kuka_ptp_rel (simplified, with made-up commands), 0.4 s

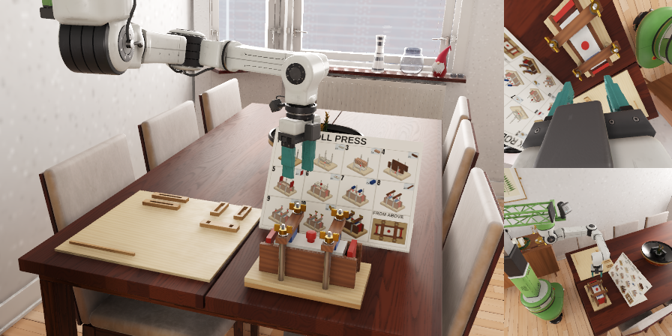R joints -22 81 94 106 -81 -88 14, 691 -227 272, 0 0 -100, -99 13 0, 60. Torso joints 520. Base. Camera -343 -820 694, 77 54 -33, 58 -82 2

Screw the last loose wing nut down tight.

END
